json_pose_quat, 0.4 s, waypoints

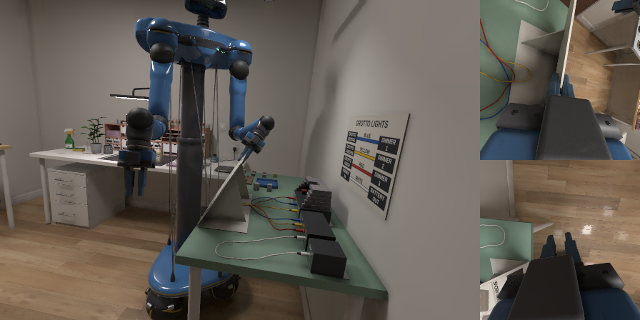R 592 -375 179, 31 -10 -95, -37 -93 -3, 22. L 460 61 238, 19 -65 -74, -49 -71 50, 7. Base. Camera 1274 -413 422, -85 49 -20, 48 87 8
{"right": {"position": [0.592, -0.375, 0.179], "rotation": [0.019, 0.968, -0.188, 0.165], "gripper": 0.022}, "left": {"position": [0.460, 0.061, 0.238], "rotation": [0.316, 0.908, -0.210, 0.175], "gripper": 0.007}, "base": [0.000, 0.000, 0.000]}

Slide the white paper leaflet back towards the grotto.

{"right": {"position": [0.592, -0.375, 0.178]}, "left": {"position": [0.466, 0.069, 0.238], "rotation": [0.316, 0.909, -0.207, 0.176], "gripper": 0.000}, "base": [0.000, -0.001, 0.000]}
